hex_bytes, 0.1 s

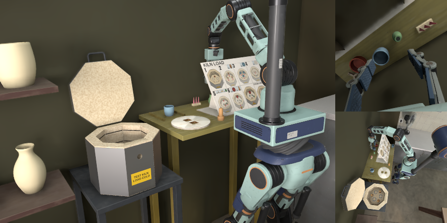R 259 313 1717, -1 100 3, -97 0 -23, 78. Base. Camera 1370, -1 28 96, 100 5 0

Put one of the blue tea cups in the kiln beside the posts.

7C177A8B38047F680B6E6800800800
